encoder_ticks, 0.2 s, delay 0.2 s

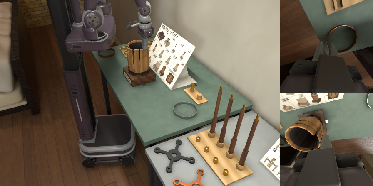R joints -6 8 28 124 8 20 -21, 326 -147 1057, -1 4 -100, 35 -93 -4, 0. L joints 92 36 50 110 -1 -15 -102, 54 399 868, 1 -2 -100, -19 -98 2, 24. Torso joints 834. Base. Camera 264 -1421 1684, 1 80 -60, 100 -4 -4
1975,2141,2366,3456,2134,2281,1804,0,3095,2463,2611,3301,2034,1878,889,24,834,0,0,2048

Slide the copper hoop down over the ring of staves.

1976,2142,2366,3456,2132,2282,1806,0,3095,2557,2636,3219,2046,1835,885,24,834,0,0,2048
